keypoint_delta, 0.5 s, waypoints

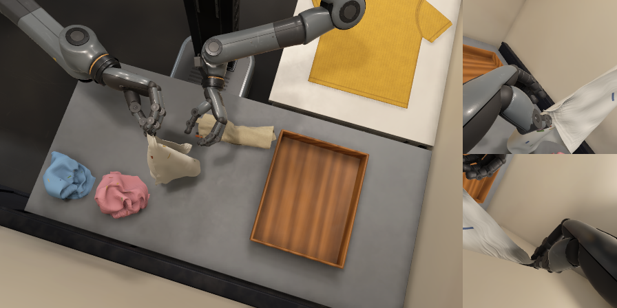R -171 683 195, 21 10 -97, 98 0 21, 0, tips 14 43 124, 24 51 125, 6 51 126, -13 48 121. L -97 904 239, -65 26 -71, -74 0 67, 32, tips 17 -23 124, 26 -71 125, 6 -71 125, -15 -71 121. Base. Camera 1165, 0 98 20, 100 0 0

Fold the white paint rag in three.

R500500500t506529487i498484493m500489494r500500500 L485503484500500501500500501t500500500i500500500m500500500r500500500 B500500500
